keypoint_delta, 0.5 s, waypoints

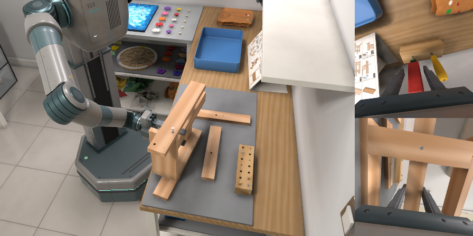R 11 869 764, 91 1 -41, 0 -100 0, 50. L 553 856 1730, 53 83 -19, 34 0 94, 65. Base. Camera 1818, -1 71 71, 100 1 0

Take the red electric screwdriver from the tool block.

R500499500501488500500508500 L529544491500500500500501500 B500500500
